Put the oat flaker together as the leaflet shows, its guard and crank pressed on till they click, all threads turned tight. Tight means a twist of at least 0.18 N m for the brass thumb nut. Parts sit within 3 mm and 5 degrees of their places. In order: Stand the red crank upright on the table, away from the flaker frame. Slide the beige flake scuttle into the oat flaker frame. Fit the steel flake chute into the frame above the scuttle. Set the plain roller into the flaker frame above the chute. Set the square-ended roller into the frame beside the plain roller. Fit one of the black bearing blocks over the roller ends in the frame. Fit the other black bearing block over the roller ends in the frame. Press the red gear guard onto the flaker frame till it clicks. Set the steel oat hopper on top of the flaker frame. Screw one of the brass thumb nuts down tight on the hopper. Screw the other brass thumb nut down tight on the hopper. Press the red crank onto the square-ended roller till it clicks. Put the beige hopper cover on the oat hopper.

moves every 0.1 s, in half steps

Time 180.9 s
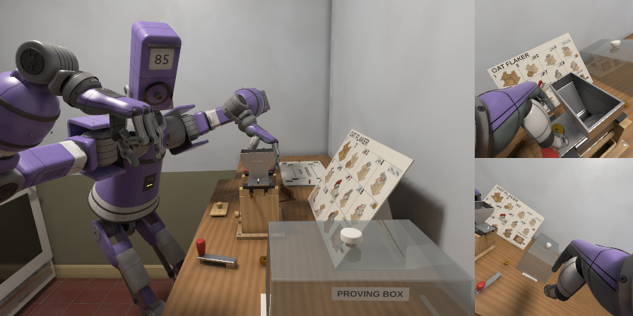C514 R456528377520598497597480484017t515524624i515569625m507543574r490540566e371537390 L519562469493597476403500526038t517492624i516422626m506457574r490460566e521519559

Lt493495500
Lt495492500
L503500500t499490500
Lt500490500
L504492499t502498500i499501500
L504478499t504487499i501513498m500500499r500499499
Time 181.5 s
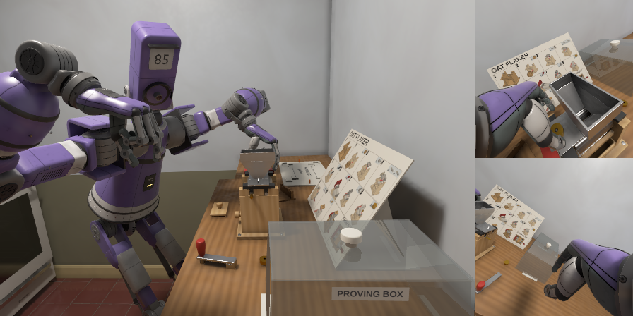C514 R456528377520598497597480484017t515524624i515569625m507543574r490540566e371537390 L518561469493597476404500527037t512492624i515422626m506457574r490460566e521519559

L498472501500484500500t505467494i504531491m500500497r500500497
L489482505500448500500t506453487i506540484m500500497e497462451
L480492507499420498500t500502501i498487503m500500502r500500501e494452414
L476496507502412499500m500500502e487450402
L479498508502422499500m500500502e478448413
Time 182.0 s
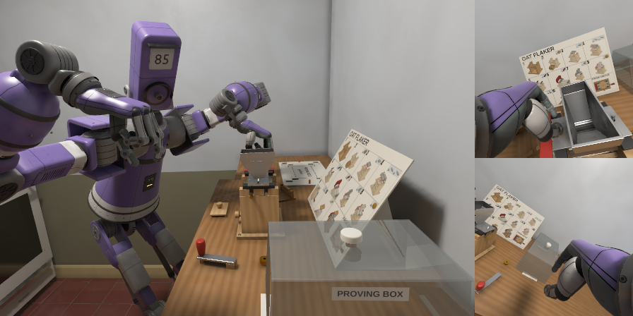C514 R456528376520598497597480484017t515524624i515569625m507543574r490540566e371537390 L516558470505597476402499479015t515475624i516432625m506457574r490460565e519510545

L486502505502446499500e481462442
L493508505502472499500t500502500
L498514501500490500500
L500520500
L500520500
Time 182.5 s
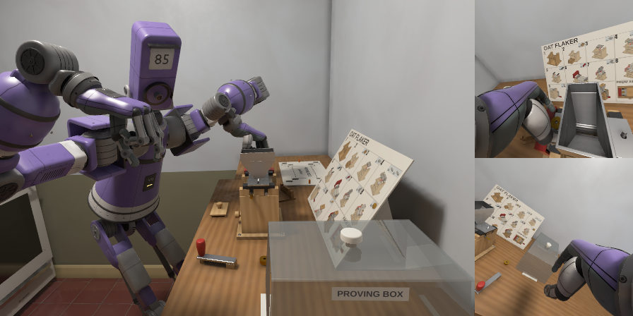C514 R456528377520598497597480484017t515524624i515569625m507543574r490540566e371537390 L514560471511597478411500454026t515482625i515425626m506457574r490460566e517506537

L500514500
L500506500
hold
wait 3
Lt500494500i500506500
L497500500502498499500
